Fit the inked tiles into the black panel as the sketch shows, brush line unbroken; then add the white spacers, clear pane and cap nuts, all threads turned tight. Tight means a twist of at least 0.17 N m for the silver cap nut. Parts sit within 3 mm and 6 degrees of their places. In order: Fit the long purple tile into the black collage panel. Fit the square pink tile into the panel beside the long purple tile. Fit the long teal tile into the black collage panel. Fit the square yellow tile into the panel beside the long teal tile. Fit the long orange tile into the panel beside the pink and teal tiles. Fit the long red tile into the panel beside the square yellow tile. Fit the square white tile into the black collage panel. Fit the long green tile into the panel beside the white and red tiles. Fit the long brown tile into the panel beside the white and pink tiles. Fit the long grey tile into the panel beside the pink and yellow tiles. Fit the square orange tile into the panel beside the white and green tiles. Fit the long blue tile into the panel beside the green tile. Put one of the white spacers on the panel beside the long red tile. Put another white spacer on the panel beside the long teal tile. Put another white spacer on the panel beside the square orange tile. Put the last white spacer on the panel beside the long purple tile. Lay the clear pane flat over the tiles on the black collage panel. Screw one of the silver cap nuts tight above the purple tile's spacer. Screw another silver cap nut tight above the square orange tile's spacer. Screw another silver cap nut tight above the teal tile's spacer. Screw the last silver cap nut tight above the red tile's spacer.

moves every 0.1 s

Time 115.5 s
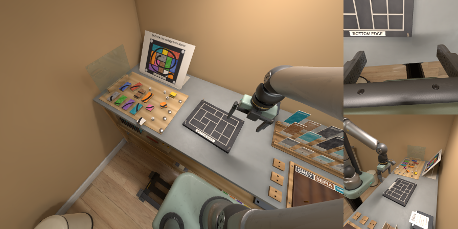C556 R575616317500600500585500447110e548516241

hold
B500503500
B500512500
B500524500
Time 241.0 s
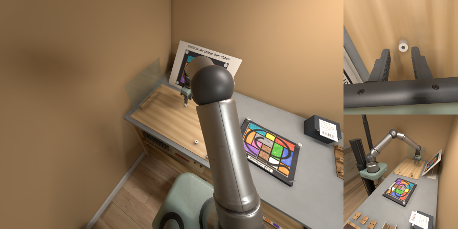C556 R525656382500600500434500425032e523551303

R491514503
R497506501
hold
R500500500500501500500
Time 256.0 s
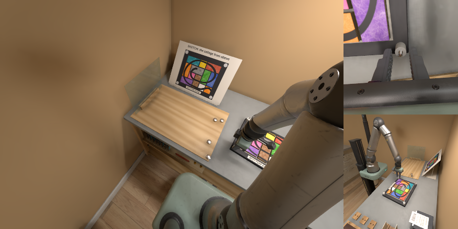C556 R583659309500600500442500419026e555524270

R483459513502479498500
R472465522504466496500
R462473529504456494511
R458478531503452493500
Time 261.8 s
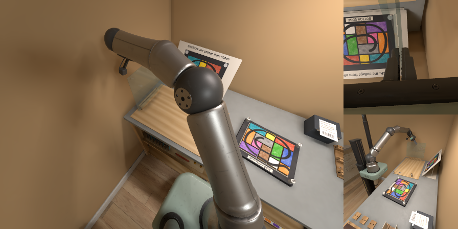C556 R472597394533576555415500552003e513546295

hold
hold
B500499500
B500493500
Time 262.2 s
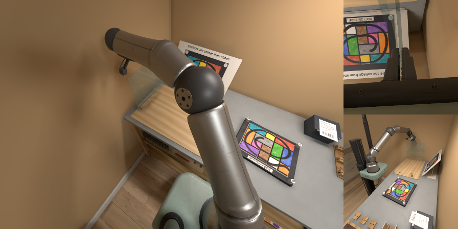C556 R473598394534577555415500552003e514546295

R500499500 B500483500
B500472500
B500461500
B500452500
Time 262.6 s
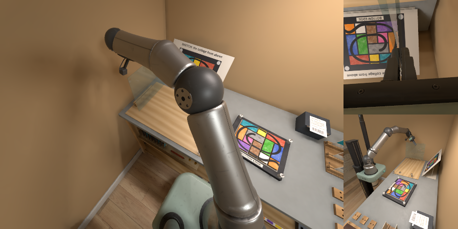C556 R473598394534577555415500552003e511546296

B500444500
B500439500
B500437500
B500436499
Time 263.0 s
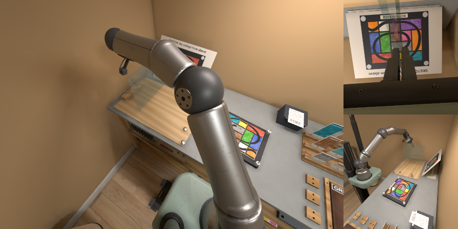C556 R473598394533577555415500552003e510546297

B500438499
B501442500
B501448500
B500456500
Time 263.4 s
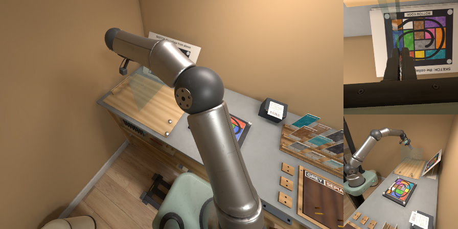C556 R473598394533577555415500552003e511546296

B500465500
B500476500
B500488500
hold
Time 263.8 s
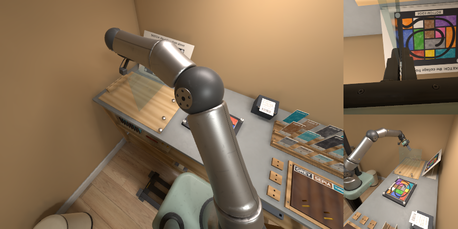C556 R472598394533577555415500552003e513546295

hold
hold
hold
hold
R503499497501503502500
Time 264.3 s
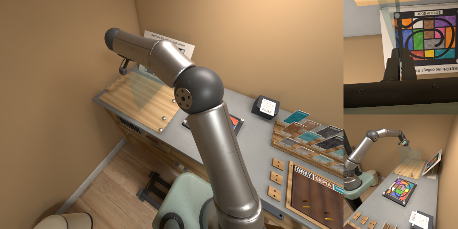C556 R473598394533577555415500552003e514546295

R507500494503506505500
R513501490506511508500
R519503484510516511500
R526507479514522514500
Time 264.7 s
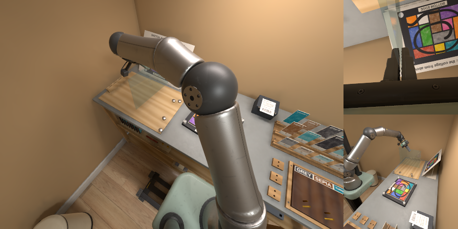C556 R478599390533575557425484565003e518540289

R533512474517527516500
R539519469519529515500
R543524465521529513500
R546527464522529510500
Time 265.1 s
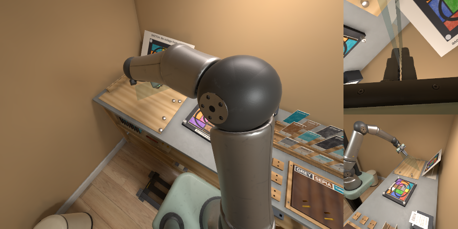C556 R495607377543565563464448578003e521530277

R547528463523530508500
R548528462525530505500
R548527462525529502500
R548527461525529499500
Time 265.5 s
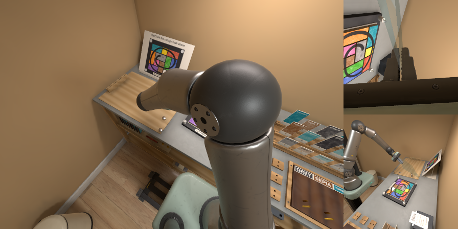C556 R516619360566545560501420560003e517530274

R548527461525530497500
R547527460524529494500
R545527460523526491500
R540528463519522491500
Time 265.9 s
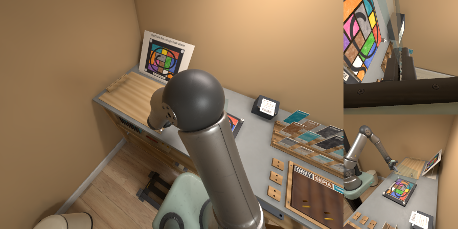C556 R537631342590519538511403523003e507540284

R534529468513517492500
R528529475508511495500
R521529481505506497500
R514525488
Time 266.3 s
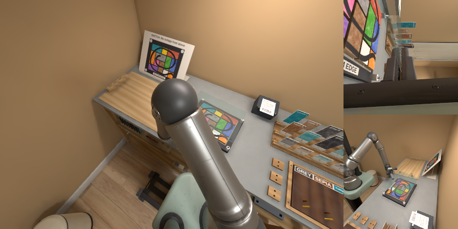C556 R550644331597508523506400508003e500553293

R507519494
R503512497
R501508499
hold
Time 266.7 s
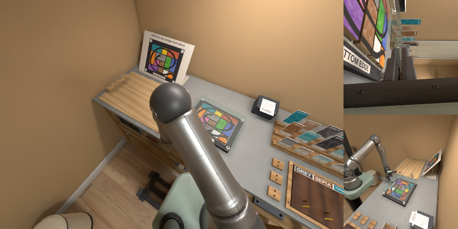C556 R552651329597507522506400508003e499558297

hold
R499499500501500499500
hold
R500500500
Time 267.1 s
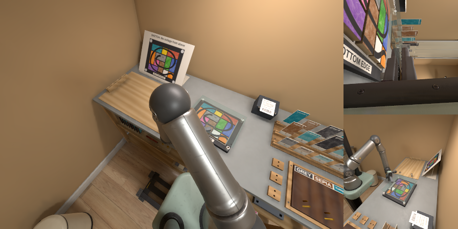C556 R552651329597507522506400507003e499558297

R500503500501500499500
R500506500
R500507500501501499500
R500506499
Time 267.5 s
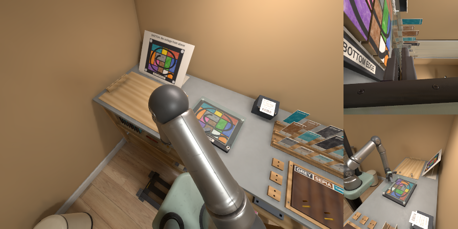C556 R552653329597507522505400507003e498561298

R500505499501500499500
R499505500
R499504500
R500502500
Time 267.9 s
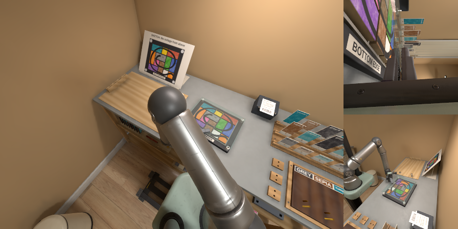C556 R552656329597506522505400507003e497563299

hold
R500500500
hold
hold
R500500500500500500511
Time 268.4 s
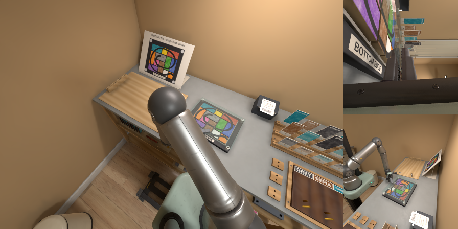C556 R552656329597506522505400507003e497564299

hold
hold
R498499497
R495499493
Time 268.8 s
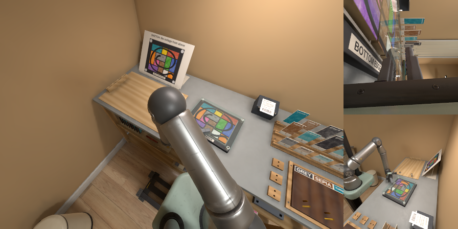C556 R551656329597506522505400507014e496563299

R494499492
R495499493
hold
R499500500500500500507
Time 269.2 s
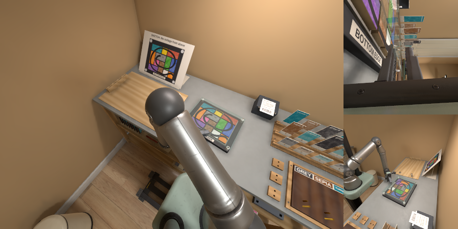C556 R549656326597506522505400507014e495563298

R500500502
hold
hold
R501500500500500500513
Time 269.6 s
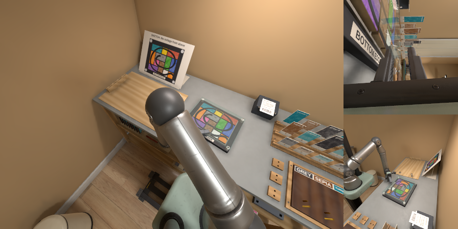C556 R549656326597506522505400507021e495563298

hold
R500499500500500500516
hold
hold
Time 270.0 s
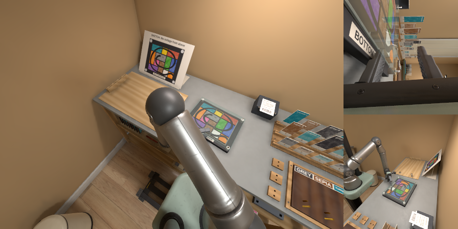C556 R550656326597506522505400507050e496563298

hold
R492500498
R483499496
R478498495
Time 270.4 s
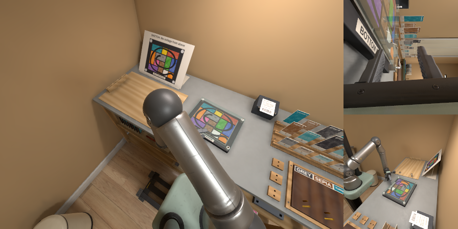C556 R545655325597506522505400507050e494563297

R479496495500500500489
R486487497
R494477500500499501500
R496471503499496505500
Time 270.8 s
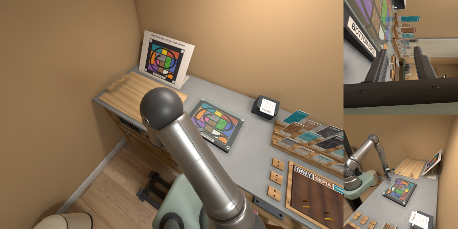C556 R539648324597508523507400507039e494558292

R491471508497491510500
R484484515494483516500
R477498521492477521500
R472504523489474522500
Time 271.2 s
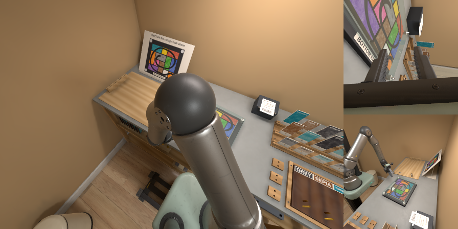C556 R531643332581536546529407522039e505540281

R470505522486472522500
R469506521483472520500
R469505520482472518500
R468505520480472516500
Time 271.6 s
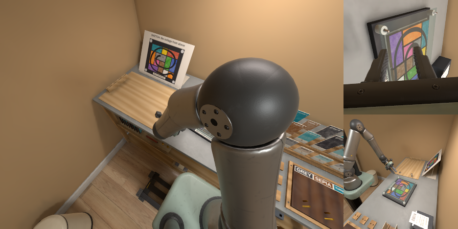C556 R517645341543569559536427559039e520528272

R470505517478472514500
R473504515479475511500
R476503513482478508500e526501513
R478503512483480506500e529506521
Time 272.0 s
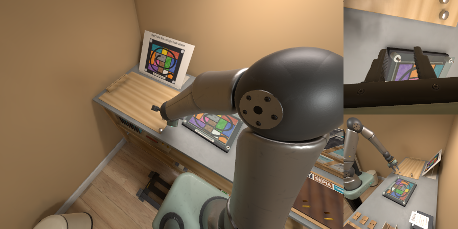C556 R506647347512589545518454587039e532525272

R480503512481480504500
R480502511481479503500
R479502511480478501500
R477502511477475499500e519531546
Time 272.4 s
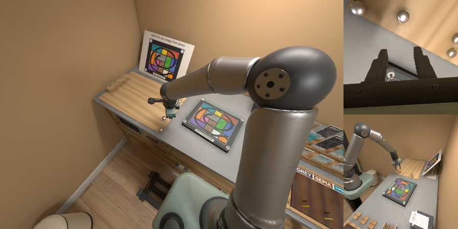C556 R496647352500598518488482598039e544532286

R476509512480473498500
R479520513487474498500
R484525510494480498500
R491523507498488499500
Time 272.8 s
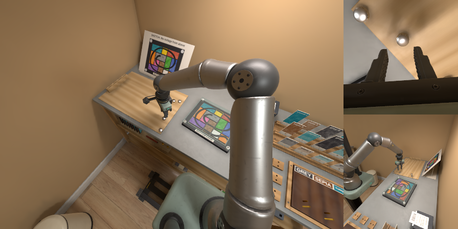C556 R488656357500600500455500589039e545548304

R496515503500494500500
R499507501
hold
hold
hold
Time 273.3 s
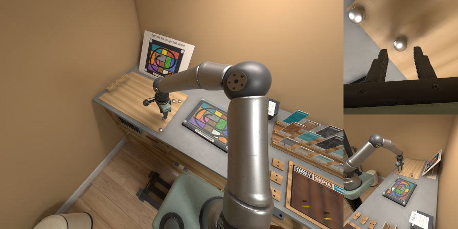C556 R488658357500600500452500588039e544551306

R500510500
R500519500
R500521500
R500518499
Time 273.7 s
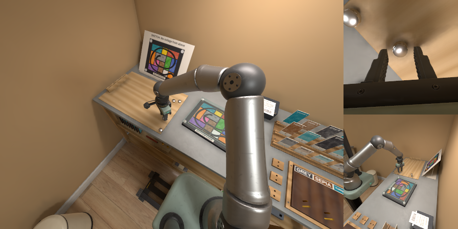C556 R488665357500600500452500588039e543554309

R500512500
R500506500
hold
R500501500
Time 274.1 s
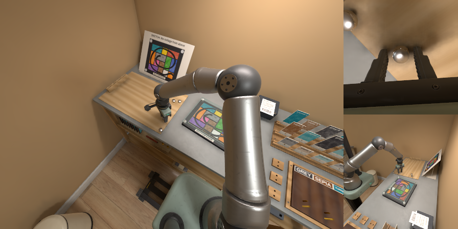C556 R488668357500600500452500588039e542555310

R500500500500500500461
hold
hold
hold
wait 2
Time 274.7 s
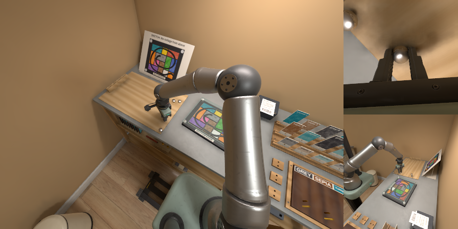C556 R488668357500600500452500588023e542555310

R500491500
R500481500500499500500
R505470499500492500500
R511465498500482500500
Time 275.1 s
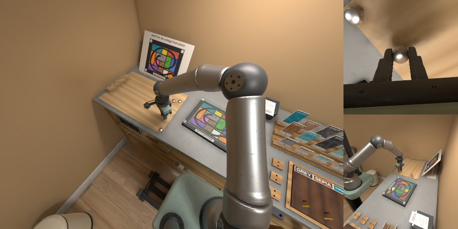C556 R489661357500600500448500585023e545551307

R520474494500468500500
R528488492500456500500
R533496492500449500500
R534499491499447500500
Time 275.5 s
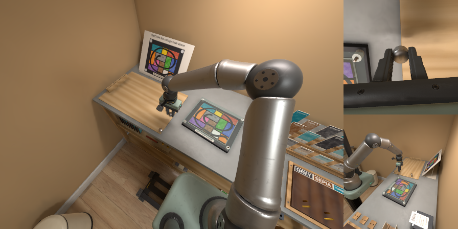C556 R500653354500600501408499539023e558547302

R534500490499447500500
R534500491500448500500
R531500491500451500500
R526501493500456500500e533509494
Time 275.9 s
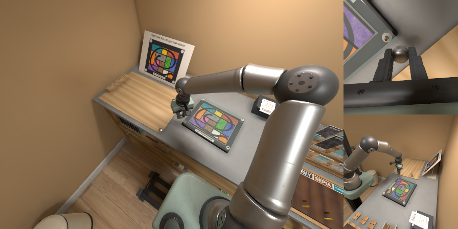C556 R515653350500600500408500462023e574549299

R517505495500470500500e523510498
R509509497500485500500
R503507500500494499500
R501502500
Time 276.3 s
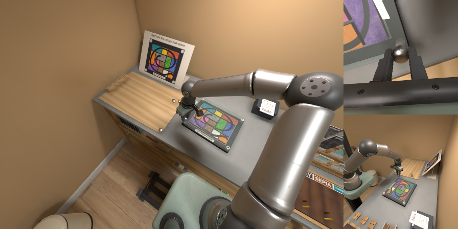C556 R520656348500600500423500436023e581552299

hold
hold
R500505500
R500509500500500501500
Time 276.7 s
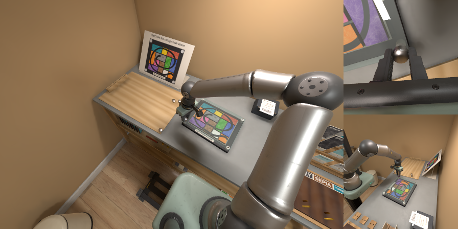C556 R520657348500600500423500436023e580552299

R500509501
R500507500
R500504500
hold
hold
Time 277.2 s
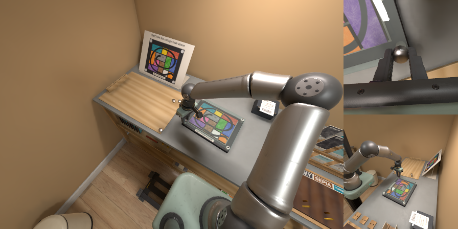C556 R520659349499600500423500436023e581554300

R500501500500525500500
R500501500500550500500
R500501500500558500500
R500501500500558500500
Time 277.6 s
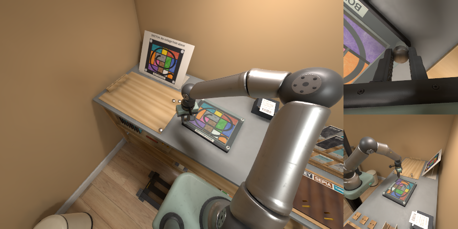C556 R520659349499600500402500480023e575549299

R500501500500559500500
R500501500500559500500
R500501500500558500500
R500501500500558500500
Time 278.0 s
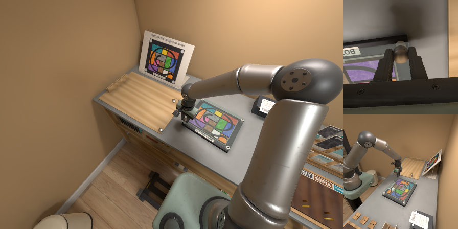C556 R520659349500600501431499572023e565542296

R500501500500558500500
R500501500500558500500
R500501500500558500500
R500501500500559500500
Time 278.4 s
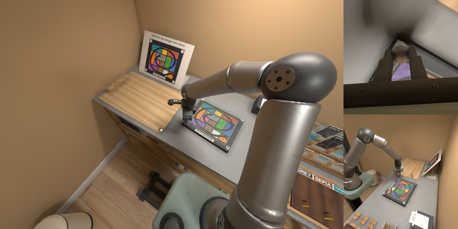C556 R520659349500600500513500599023e555538293

R500501500500559500500
R500501500500558500500
R500501500500558500500
R499501500500558500500
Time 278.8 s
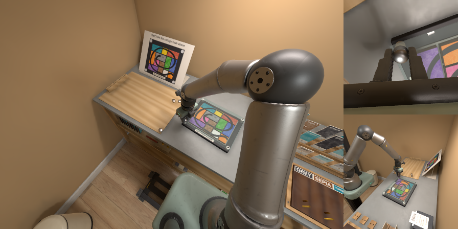C556 R520659348500600500586500551023e546536291

R499501500500558500500
R499501500500558500500
R500501500500559500500
R500501500500559500500
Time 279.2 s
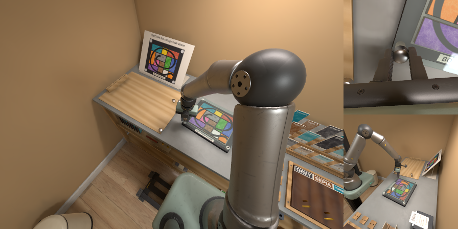C556 R520659348500600500593499464023e537535289

R500501500500558500500
R500501500500558500500
R500501500500558500500
R500501500500558500500
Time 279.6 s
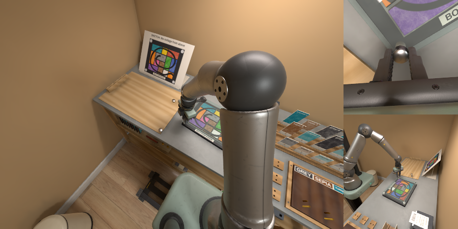C556 R520659348500600500530500405023e530535288

R500501500500558500500
R500501500500558500500
R500501500500559500500
R500501500500555500500
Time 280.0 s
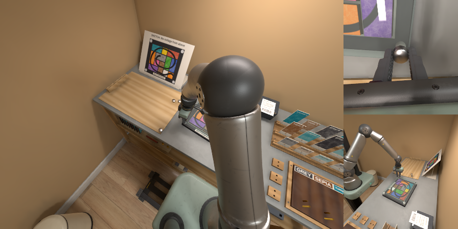C556 R520659348500600500444500417023e521536286

R500501500500533500500
R500501500500511500500
hold
hold
